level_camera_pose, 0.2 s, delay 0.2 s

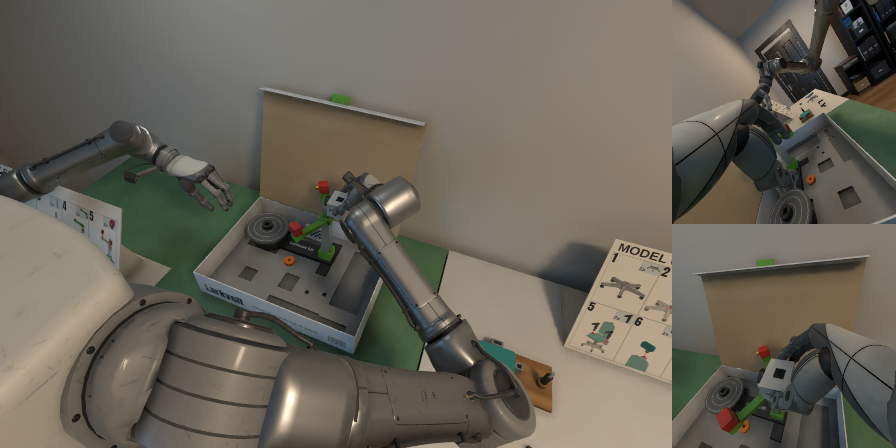R 25 570 631, -59 76 26, 40 -1 92, 46, tips 13 19 134, 26 81 135, 7 82 135, -11 47 60. L -291 614 661, 46 87 -18, -81 50 31, 50, tips 13 -18 134, 25 -84 135, 7 -84 135, -11 -43 72. Base. Camera 1678, 1 72 70, 100 -2 0
R506642408441576526540499592046t500500500i500500500m500500500r500500500 L427654415546587482419550531050t500500500i500500500m500500500r500500500 B500500500

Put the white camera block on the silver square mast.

R498642419442577527540498592031t503529493i498485497m499486496 L427654415547587482419550531049
